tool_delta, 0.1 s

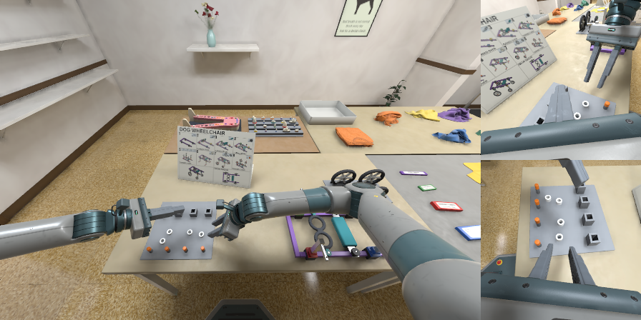R -107 642 281, -58 81 9, 21 4 98, 36. L -233 569 327, 72 50 48, 56 0 -83, 0. Base. Head 0 43. Camera 710, 0 68 73, 100 0 0

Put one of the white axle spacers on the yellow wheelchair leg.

R518493537500504493500 L500500500 B500500500
